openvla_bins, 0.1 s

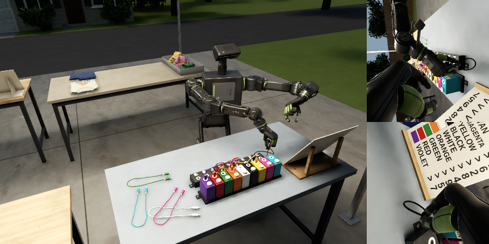R 502 150 1449, -3 93 37, 89 20 -41, 0, tips 16 40 125, 17 49 125, 6 43 71, -10 40 63, -21 39 57. L 617 -11 1392, -8 96 -27, 99 4 -15, 13, tips 15 -27 124, 15 -67 125, 6 -44 74, -10 -40 66, -22 -39 60. Base. Camera 935, -4 -87 -49

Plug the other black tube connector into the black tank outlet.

131 119 130 128 128 128 0 128 129 128 128 127 127 128 128 127 128 128 127 128 128 128 128 128 128 128 128 128 35 128 128 128 128 128 128 128 128 128 128 128 128 128 128 128 128 128 128
